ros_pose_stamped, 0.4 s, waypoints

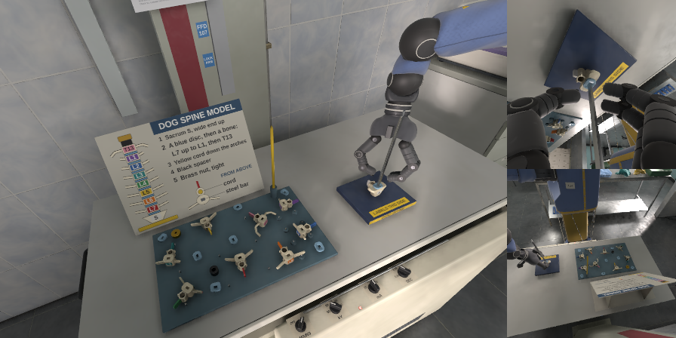R 589 -338 84, -27 27 -92, -88 -46 12, 33, tips 0 -29 159, 15 27 161, -15 27 160. Base. Camera 264 183 616, 69 -27 -67, -44 -89 -9
pose: {position: {x: 0.5892, y: -0.3384, z: 0.0841}, orientation: {x: -0.832, y: 0.519, z: 0.190, w: 0.044}}
gripper: {position: 0.0333}
thumb: {thumb_x: 0.0000, thumb_y: -0.0289, thumb_z: 0.1588}
index: {index_x: 0.0152, index_y: 0.0269, index_z: 0.1606}
middle: {middle_x: -0.0152, middle_y: 0.0268, middle_z: 0.1602}
base: {forward: 0.0000, left: 0.0000, turn_left: 0.000}

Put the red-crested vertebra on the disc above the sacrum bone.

pose: {position: {x: 0.6143, y: -0.3780, z: 0.1053}, orientation: {x: -0.876, y: 0.472, z: 0.100, w: 0.025}}
thumb: {thumb_x: 0.0000, thumb_y: -0.0291, thumb_z: 0.1594}
middle: {middle_x: -0.0152, middle_y: 0.0266, middle_z: 0.1602}
base: {forward: 0.0000, left: 0.0001, turn_left: 0.000}
